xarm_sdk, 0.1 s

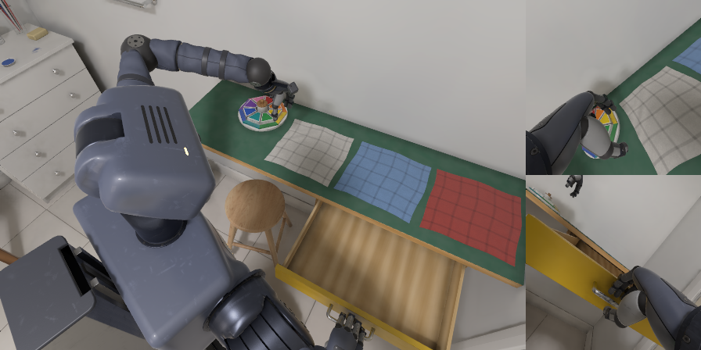R 266 -284 763, 62 19 -76, 73 23 65, 25, tips 15 27 124, 21 66 125, 4 67 125, -13 66 121, -27 69 109. L 578 267 987, -3 -2 -100, -97 -23 3, 65, tips 15 -7 124, 23 -87 125, 7 -87 126, -10 -40 66, -22 -39 59. Base. Camera 39 -277 1643, 38 47 -80, 74 -67 -5
right.set_servo_cartesian([266.5, -283.9, 763.2, 139.8, 0.4, 107.5])
right.set_gripper_position(218)
right.move_thumb(14.9, 27.1, 124.1)
right.move_index(20.5, 66.0, 125.4)
right.move_middle(4.5, 67.4, 125.1)
right.move_ring(-13.0, 66.3, 121.3)
right.move_little(-27.3, 68.8, 109.5)
left.set_servo_cartesian([577.8, 266.9, 986.6, 178.1, -0.5, -76.4])
left.set_gripper_position(572)
left.move_thumb(15.3, -7.1, 124.2)
left.move_index(23.3, -86.6, 125.4)
left.move_middle(6.6, -86.8, 125.6)
left.move_ring(-9.7, -40.3, 65.9)
left.move_little(-21.7, -39.3, 59.2)
base.move(0.0, 0.0, 0.0)

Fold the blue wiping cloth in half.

right.set_servo_cartesian([254.4, -290.0, 782.1, 139.5, 0.0, 107.0])
right.move_thumb(14.9, 27.2, 124.1)
right.move_index(20.8, 65.7, 125.1)
right.move_middle(4.5, 66.3, 125.1)
right.move_ring(-13.0, 66.3, 121.2)
right.move_little(-27.5, 69.6, 109.3)
left.set_servo_cartesian([577.5, 267.0, 986.8, 178.1, -0.5, -76.4])
left.set_gripper_position(574)
left.move_thumb(15.4, -6.7, 124.2)
left.move_index(23.3, -86.5, 125.4)
left.move_middle(6.2, -86.9, 125.8)
left.move_ring(-9.7, -40.2, 66.0)
left.move_little(-21.5, -39.4, 59.2)
